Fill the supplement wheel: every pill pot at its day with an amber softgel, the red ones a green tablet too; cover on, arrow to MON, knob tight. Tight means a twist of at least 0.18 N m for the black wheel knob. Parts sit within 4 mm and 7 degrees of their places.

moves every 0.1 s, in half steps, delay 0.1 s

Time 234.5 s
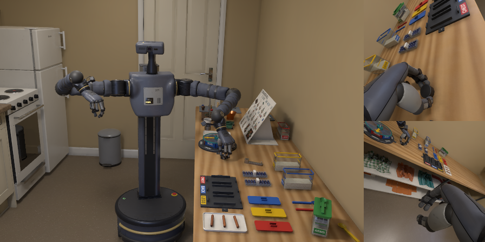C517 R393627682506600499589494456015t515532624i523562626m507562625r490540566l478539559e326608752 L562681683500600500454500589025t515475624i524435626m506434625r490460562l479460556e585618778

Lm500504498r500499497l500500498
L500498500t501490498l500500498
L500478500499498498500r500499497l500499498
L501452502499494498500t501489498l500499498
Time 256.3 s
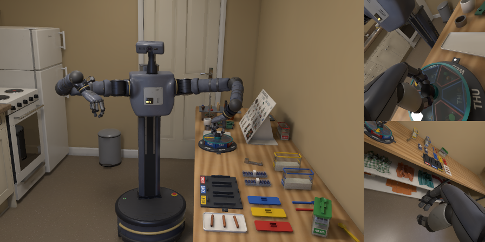C517 R393627682506600499589494456015t515532624i523562626m507562625r490540566l478539559e326608752 L559666731499600500576500435024t516473624i524434626m506434626r490458556l478458551e588602789

L500500500500604500500e475484445
L501498502499598498500
L500498500501580497500
L500500500501558497500
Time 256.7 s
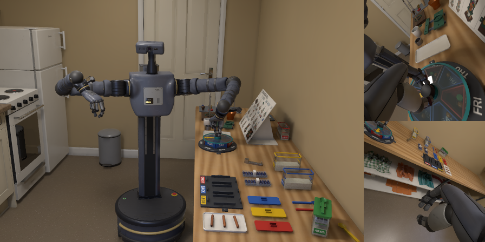C517 R393627682506600499589494456015t515532624i523562626m507562625r490540566l478539559e326609752 L559666732499600500513500401024t516473624i524434626m506434626r490458556l478458551e583599777

L500498500499530498500
hold
hold
L500498500500500500500
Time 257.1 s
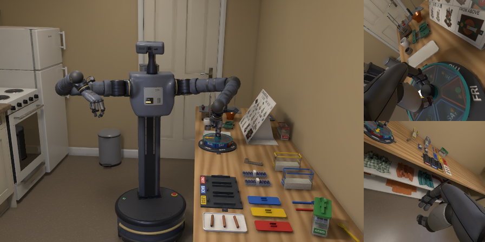C517 R393627682506600499589494456015t515532624i523562626m507562625r490540566l478539559e326609752 L559666732500600500493500400024t516473624i524434626m506434626r490458556l478458551e582599775

Lt499487497i499507498m500506498r500499500
L500498500500498500500t500494499i499503499m500503499
L500498500500496500500t500501500i500499500m500499500r500501500
L500498500500492500500t500502500i500498500m500498500r500501500
L500500500500488500500t500503500i500497500m500497500
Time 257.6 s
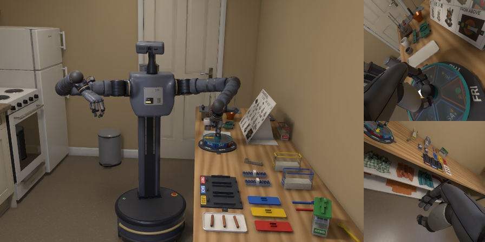C517 R393627682506600499589494456015t515532624i523562626m507562625r490540566l478539559e326609752 L559666732500600501495501400026t515474624i524433626m507433626r490458556l478458551e582599775

L501500502500474500500t500503500i500497500m500497500e502494506
L501500502500456500500
L500500500500432500500t500501500i500498500m500498500r500500503l500501503
L500500500498412501500r500501503
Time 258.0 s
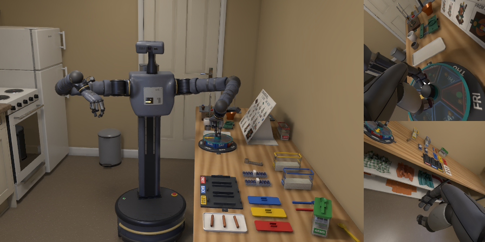C517 R393627682506600499589494456015t515532624i523562626m507562625r490540566l478539559e326608752 L559666732500600501515501401033t515477624i524430626m507430626r490458556l478458551e583599776

L501500502498400501500m500500499r500501507l501502506e524512553
L501500502500398500500l500501503
L501500502500398500500l500500503
L501500502500398500500r500500502l500500502e523516583
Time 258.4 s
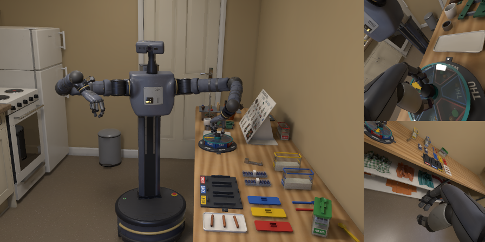C517 R393627682506600499589494456015t515532624i523562626m507562625r490540566l478539559e326608752 L559666731500600500576500435034t515478624i524429626m507429625r490460563l478460556e588602787

L501498502500398500500r500500502
L498498501498398501500r500500502
L498500501498398501500l501500501
L501500502500398500500
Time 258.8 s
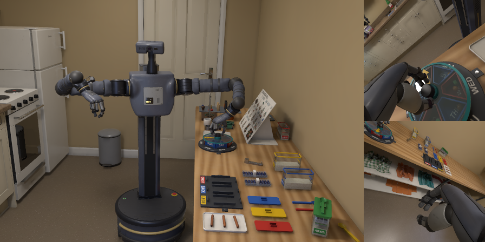C517 R393627682506600499589494456015t515532624i523562626m507562625r490540566l478539559e326608752 L559666732500600500600500506034t515478624i524429626m507429625r490460565l478460558e592606806

L501498502500400500500l500501501
L498498501498404501500l500501501
L497498499498408501500
L498500501500412500500
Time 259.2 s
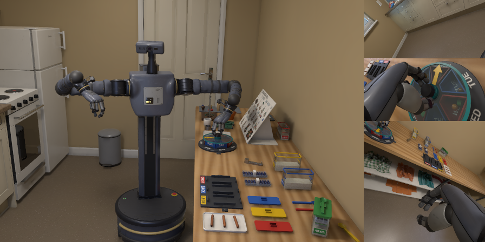C517 R393627682506600499589494456015t515532624i523562626m507562625r490540566l478539559e326608752 L559666732500600500569500572034t515478624i524429626m507429625r490460566l478461559e591614825

L500500500500416500500e493516526
L500500500500418500500
L500500500500416500500
L499500498500414500500
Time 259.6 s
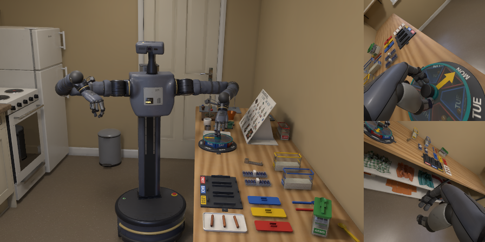C517 R393627682506600499589494456015t515532624i523562626m507562625r490540566l478539559e326609752 L559666732500600500513500599034t515478624i524429626m507429625r490460566l479461560e590617831

L501500497500412500500
L501500497500410500500e510466424
L501500497500404500500
L502500499500398500500e496450375
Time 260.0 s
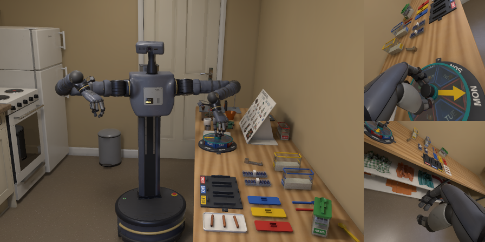C517 R393627682506600499589494456015t515532624i523562626m507562625r490540566l478539559e326608752 L558666732500600500450500587034t515478624i524429626m507429625r490460566l479461560e592613821

L500502500502396499500
L502498499502396499500e477454376
L500500500502394499500
L500500500502400499500
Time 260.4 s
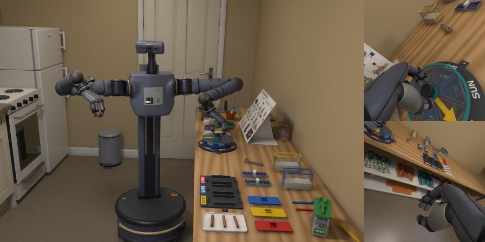C517 R393627682506600499589494456015t515532624i523562626m507562625r490540566l478539559e326608752 L559666732499600499404500528034t515478624i524429626m507429625r490460566l479461560e590603796

L500500500504420500500e475490433
L500500500503442501500e483486460
L500500500502470499500
hold
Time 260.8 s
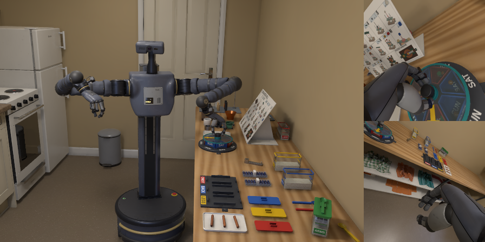C517 R393627682506600499589494456015t515532624i523562626m507562625r490540566l478539559e326608752 L559666731500600500405500468034t515478624i524429626m507429625r490460566l479461560e585600781

hold
L501500502t500498500i499504499m500501500
L501500502500502500500t500495500i499507499m500505500
L500500500498504501500t500495500i500506500
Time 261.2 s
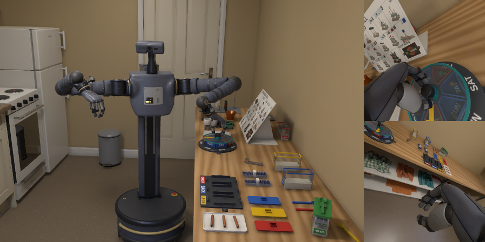C517 R393627682506600499589494456015t515532624i523562626m507562625r490540566l478539559e326608752 L559666732501600501406501465031t515477624i524431625m507430625r490460566l479461560e585600780

L500498500498506501500t500498500i500504500m500505500
L500498500500510500500t500495499i500502499m500502499
L500500500500518500500t501484496i499506498m499506498r500500498l500499498
L500500500500534500500t502474491i498511496m499510495r500500497l501500497
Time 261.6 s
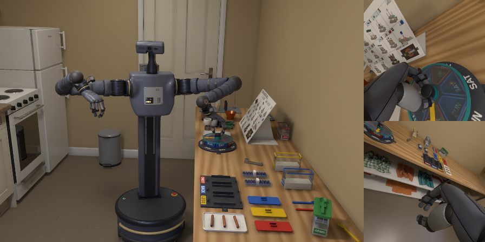C517 R393627682506600499589494456015t515532624i523562626m507562625r490540566l478539559e326608752 L559666732500600500404500471026t515475625i524434625m507434625r490460566l479461560e585600781

L500498500500550500500t502472490i498513496m499512495l501500497e509498531
L500498500500574500500t502473490i498514496m500513495r500500497l501499497
L501496502500592500500r500500497l501500498
L501496502500600500500l500500498
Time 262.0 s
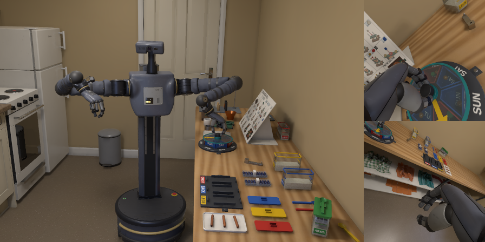C517 R393627682506600499589494456015t515532624i523562626m507562625r490540566l478539559e326608752 L558667732500600500401500516023t516472624i523435625m506434625r490460562l479460556e588600789

L500496500500602500500r500500497l500500498
L500496500498604501500
L500496500498602501500t501473490r500499497l500499498
L500496500498598501500
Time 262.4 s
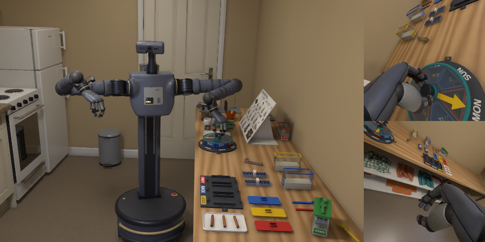C517 R393627682506600499589494456015t515532624i523562626m507562625r490540566l478539559e326608752 L559667732500600500440500580023t516472624i524435625m506435625r491460559l479460553e592609813

L500498500498592501500
L500496500498588501500t500473490r499499499l500499499
L500496500500584500500
L499496498500582500500
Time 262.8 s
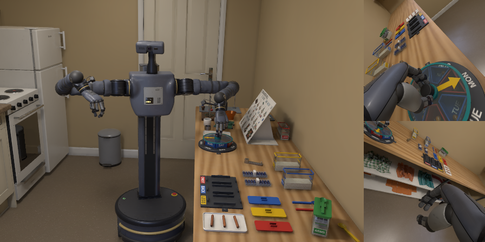C517 R393627682506600499589494456015t515532624i523562626m507562625r490540566l478539559e326608752 L559667732500600500504500600023t516472624i524435625m506434625r490458557l478459552e590616830

L500496500501582502500r500499499l500499499
L500496500501584502500
L499496498500588500500
L500496500500594500500
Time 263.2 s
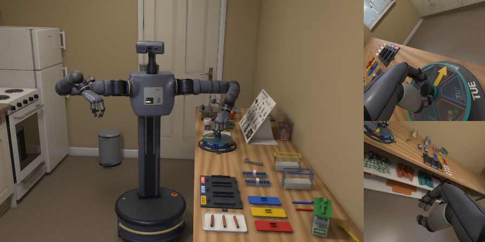C517 R393627682506600499589494456015t515532624i523562626m507562625r490540566l478539559e326608752 L559667732500600500561500580023t516472624i524435625m506434625r490458556l478458551e591615828

Re501500502 L500496500500600500500e507466421
L497496499500604500500
L497496499500604500500
L498496501502604499500e491470401
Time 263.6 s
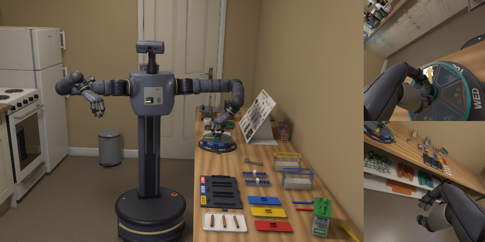C517 R393627682506600499589494456015t515532624i523562626m507562625r490540566l478539559e326608752 L559667732500600499598500518023t516472624i524435625m506434625r490457556l478458551e592609812

L498496501502604499500
L498496501502604499500
L498496501502606499500t499474491e476480413
L498496501501606497500
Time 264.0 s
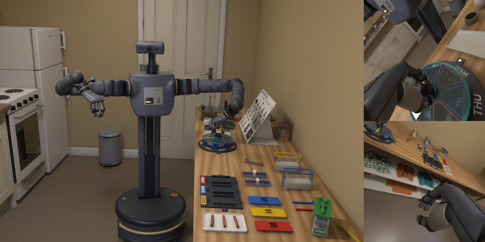C517 R393627682506600499589494456015t515532624i523562626m507562625r490540566l478539559e326609752 L559667731499600499584500445023t518472624i523435625m506435625r490457556l478458551e589604793

L499496503501606497500e472478431
L499496503501604497500t496474490
L499496503503592497500e478482459
L501496502501574497500
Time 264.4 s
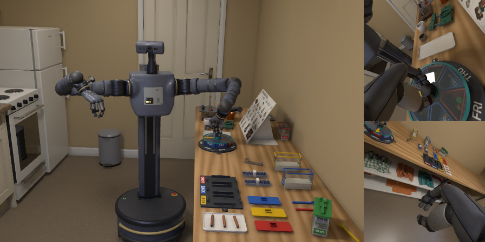C517 R393627682506600499589494456015t515532624i523562626m507562625r490540566l478539559e326609752 L558667731499600499522500403022t519472624i523434625m506435625r490457556l478458551e584601779

L501496502502548499500t494474490m500511495
hold
Lt491474490i499515495
L503496501499502498500
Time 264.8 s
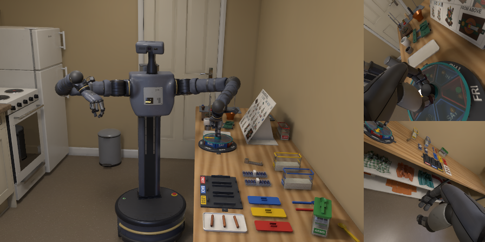C517 R393627682506600499589494456015t515532624i523562626m507562625r490540566l478539559e326609752 L558667731499600501495501400022t521472624i523434625m506436625r490457556l478458551e582599775

Lt490474490
L503496501500502500500t492475491i499514495
Lt494488497i499507498m500505498
Lt500501500i499500500m500499500
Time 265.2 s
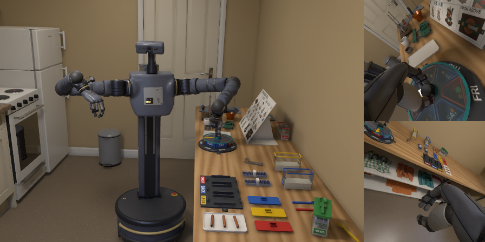C517 R393627682506600499589494456015t515532624i523562626m507562625r490540566l478539559e326609752 L558667731500600500494500400022t521472624i524434625m506436625r490457556l478458551e582599775

Lt500502500i500498500m500498500
Lt500503500i500497500m500497500
Lt499503500i500497500m500497500
Lt497504500i500496500m501496500r500501502l500501502
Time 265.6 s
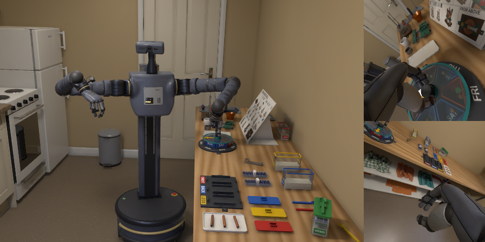C517 R393627682506600499589494456015t515532624i523562626m507562625r490540566l478539559e326609752 L559666732500600500494500400029t521475624i523431625m505432625r490457556l478458551e582599775

Lt496502500i500498500r500501504l500501503
Lt496501500r500503505l501502505
Lt497500500r500501506l500501503
Lt498500500l501502504
